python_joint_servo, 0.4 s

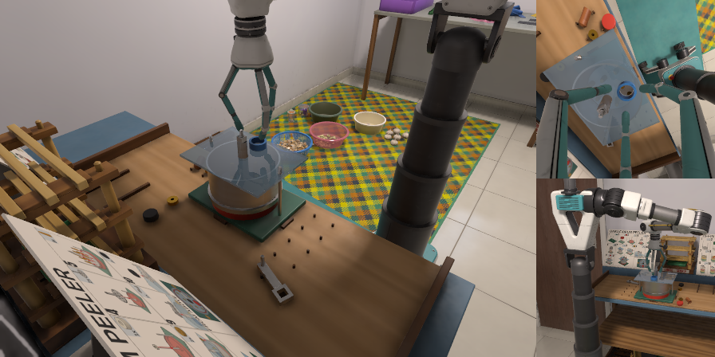R joints 44 73 -71 136 63 -82 -60, 371 -296 200, -1 1 -100, -54 84 1, 57, tips 0 -35 199, 30 18 200, -30 18 199. Torso joints 539. Base. Camera 866 172 567, -60 -53 -60, -65 76 -2
arm.servo_j([0.773, 1.266, -1.246, 2.368, 1.101, -1.428, -1.045])
arm.gripper.move(0.057)
arm.move_thumb(0.000, -0.035, 0.199)
arm.move_index(0.030, 0.018, 0.200)
arm.move_middle(-0.030, 0.018, 0.199)
torso.move(0.539)
base.move(0.000, 0.000, 0.000)

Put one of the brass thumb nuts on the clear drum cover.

arm.servo_j([0.834, 1.281, -1.196, 2.338, 1.201, -1.470, -1.104])
arm.gripper.move(0.045)
arm.move_thumb(0.000, -0.029, 0.199)
arm.move_index(0.026, 0.015, 0.200)
arm.move_middle(-0.026, 0.015, 0.199)
